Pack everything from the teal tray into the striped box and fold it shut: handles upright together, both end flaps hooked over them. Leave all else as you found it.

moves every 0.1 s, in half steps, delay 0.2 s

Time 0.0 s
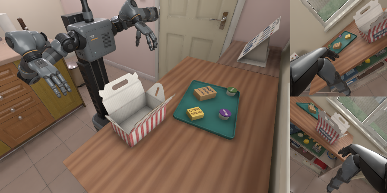C540 R400585375499600500580501440096t517487622i529606624m506607625r482607621e325598426 L498575459500600499420500559096t517513622i529394623m506393625r482393621e513550556

hold
B504500497
B513500490
B526500480
B539499469
R507506491 B549498461
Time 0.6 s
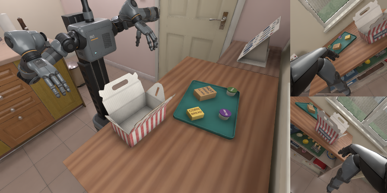C540 R399585373500600500579500438096t517487622i529606624m506607625r482607621e326598424 L500574454500600499421501561096t517513622i529394623m506393625r482393621e519550549

R503504493 L505504491 B557498456
B562497455
B563497453
B561497454
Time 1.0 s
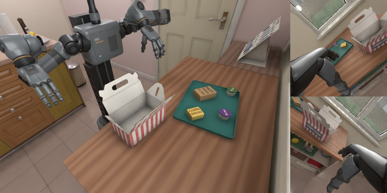C540 R398585357500600500570501429096t517487622i529606623m506607625r482607621e332599418 L508575424500600499430500571096t517513622i529394623m506393625r482393621e538550518

B557498459
R498500500 B550498464
B540499470
B528499479
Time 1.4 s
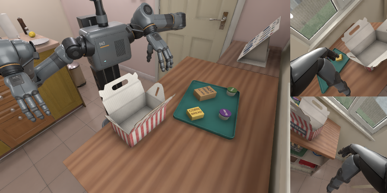C540 R395586341499600501560501420096t517487622i529606623m506607625r482607621e337599411 L513575393500600500439500579096t517513622i529394623m506393625r482393621e555550483

R497496507 B515499489
L497496509
hold
L499498506
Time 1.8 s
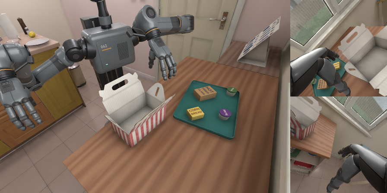C540 R394586336500600501557501418096t517487622i529606623m506607625r482607621e339598408 L514575383500600500443500582096t517513622i529394623m506393625r482393621e559550471

hold
hold
hold
hold
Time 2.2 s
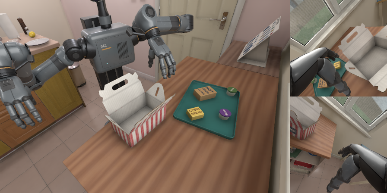C540 R394585337500600501557501418096t517487622i529606623m506607625r482607621e339598408 L514575384500600500443500582096t517513622i529394623m506393625r482393621e559550472

hold
hold
hold
L521510503502502500500t500495501i499505501m500506500r501506500 B500500500
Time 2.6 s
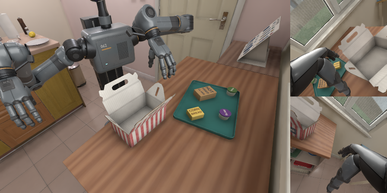C540 R393585337500600500557501418096t517487622i529606623m506607625r482607621e339598408 L514575385500600499443500582096t517513622i529394623m506393625r482393621e559550471

L542520509502506502500t500490502i499510501m500511500r501511500
L566530517505510503500t500493502i500503501m500502500r501506500
L583536520505512503500t500496501i500502500m500501500r500501500
L591542521505512503500t500497500i500503500m500503500r500502500
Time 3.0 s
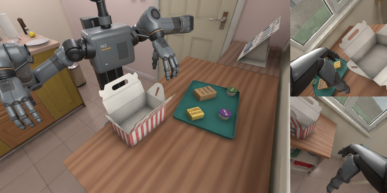C540 R393586337500600501557501418096t517487622i529606623m506607625r482607621e339598408 L521579386499600502446498584087t517505624i528402625m506401625r483402621e562553478

L591544519507512503500t500490501i499508501
L589542519507512503500t500500499i500501500m500501500r500502500
L587542520507512503500t500499500i500501500m500501500r500502500
L589542521507512503500t500491500i500506500m500504500r500501500e500504547
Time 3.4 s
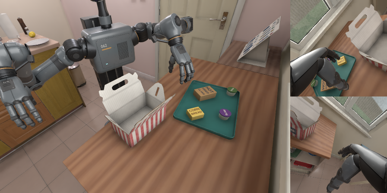C540 R394585337500600501557501418096t517487622i529606623m506607625r482607621e339598408 L541588391497600506454493589078t517499624i528405625m506403625r483403621e564557493

L591542521505512503500t500501500i500500499m500502500e499502539
L591542519505510503500e498500535
L589542519507510503500e498504525
L587540520506512501500
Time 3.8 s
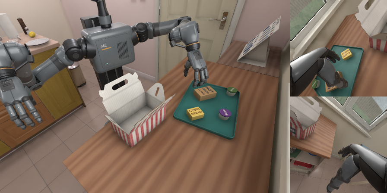C540 R394585337500600500557501418096t517487622i529606623m506607625r482607621e339598409 L560597395495599511463488592077t517499624i528406625m506405625r483404621e564558502

L580538519504512501500
L566530515504508501500
L544520511504506501500
L523510504
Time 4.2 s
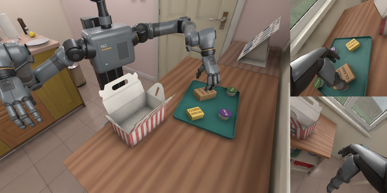C540 R394585337500600500557501418096t517487622i529606623m506607625r482607621e339598408 L577605399495599516470483594081t517502624i528404624m506404625r483404621e564560504

L506504501
hold
hold
L500516502
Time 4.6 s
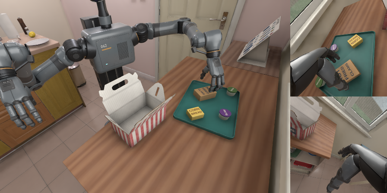C540 R393585337500600501557501418096t517487622i529606623m506607625r482607621e339598408 L580606400495598517472482594081t517502624i528404624m506404625r483404621e564561504

L500534502
L500544500
L502544500
L500542500
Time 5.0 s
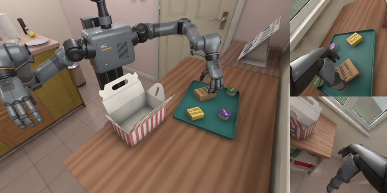C540 R394585337500600501557501418096t517487622i529606623m506607625r482607621e339598408 L580612400495598517472482594081t517502624i528404624m506404625r483404621e564563504

L500536500
L500532500
L500528502
hold
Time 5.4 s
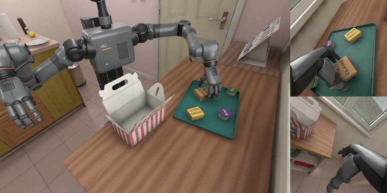C540 R393585337500600501557501418096t517487622i529606623m506607625r482607621e339598408 L581620400495598517472482594081t517502624i528404624m506404625r483404621e564566504

L500506500
hold
hold
Lt500499500i500505501m500503500r500503500
Lt500497500i499507501m500505500r500505500
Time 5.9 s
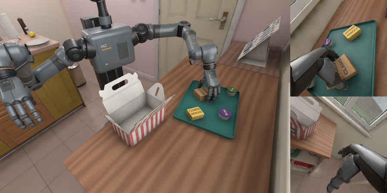C540 R393585337500600501557501418096t517487622i529606623m506607625r482607621e339598408 L581623400495598517472482594081t517502624i528404624m506404625r483404621e564566504

Li499506500
Lt500497500i500504500m500505500r500505500
Lt500497500i500503500m500505500r500505500
Li500505500m500505500r500505500
Lt500497500m500505500r500505500
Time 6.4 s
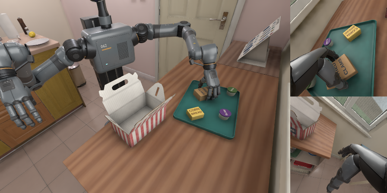C540 R394585337500600501557501418096t517487622i529606623m506607625r482607621e339598408 L581623400495598517472482594071t517498624i527412625m506410625r484410621e564566504

Lt500497500i500504500m500505500r500505500
Lt500502500i500499500m500505500r500505500
Lt500498500i500501500m500500499r500505500
Lt500493500i500503500r500501500
Lt500487500i500506500m500501500
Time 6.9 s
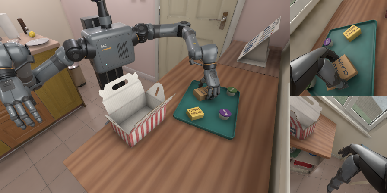C540 R394585337500600501557501418096t517487622i529606623m506607625r482607621e339598408 L581623400495598517472482594067t517498624i527415625m506416625r484417621e564566504

Lt500490500m500502500r500502500
Lt500490500i499507500m500504500
Lm500505500
hold
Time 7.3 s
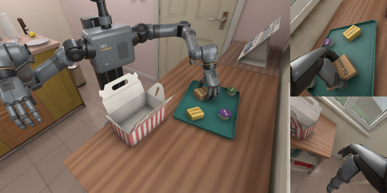C540 R394585337500600501557501418096t517487622i529606623m506607625r482607621e339598408 L581623400495598517472483594063t517496624i527416625m506416625r484417621e564566504

hold
L498476500
L498452498
L487432494500504500500
L474424490500510500500e499470494
L454416481500518500500
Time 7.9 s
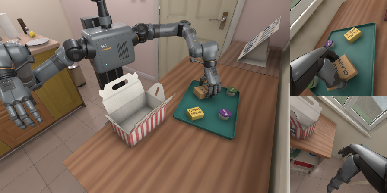C540 R394585337500600501557501418096t517487622i529606623m506607625r482607621e339598408 L580616400495598517472482594063t517496624i527416625m506416625r484417621e564564504

L436418472500524500500
L427420468500526500500
L426420468500526500500
L423424467500528500500
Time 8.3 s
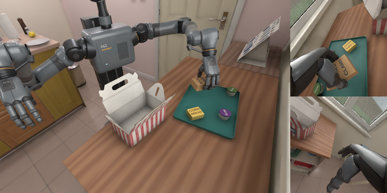C540 R394585337500600500557501418096t517487622i529606623m506607625r482607621e339599408 L569599395498599517486483597063t517496624i527416625m506416625r484417621e564559499

L419432465500530500500
L412444462500532500500
L408452459500534500500
L403466458500536502500e486486433
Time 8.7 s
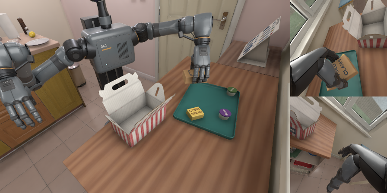C540 R394585337500600500557501418096t517487622i529606623m506607625r482607621e339599408 L552584388502599517507483598063t517496624i527416625m506416625r484417621e564556487

L399478456500538502500
L399488456500538500500
L399492458500536500500
L399492458500536500500
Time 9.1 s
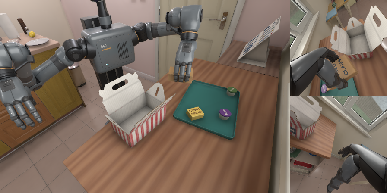C540 R394585337500600500557501418096t517487622i529606623m506607625r482607621e339599408 L531577379506598516534483593063t517496624i527416625m506416625r484417621e560555472

L397494457498538500500
L397506457498538500500e460500430
L404522460500534500500e459504438
L430552471500526500500e470518454
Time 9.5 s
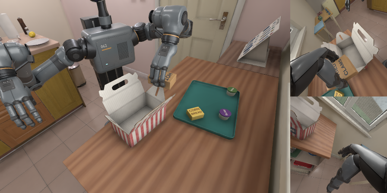C540 R394585337500600500557501418096t517487622i529606623m506607625r482607621e339598408 L509576369511598514558483580063t517496624i527416625m506416625r484417621e552555456

L457576483500516500500e486534476
L483576493e499534494
L498558500498502502500
L502530502
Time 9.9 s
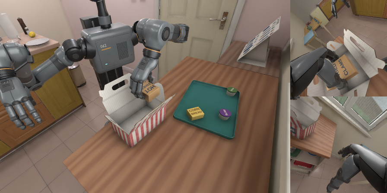C540 R393586337500600501557501418096t517487622i529606623m506607625r482607621e339598409 L496588363513598513571482568063t517496624i527416625m506416625r484417621e548560449

L500508502
hold
hold
L500522502
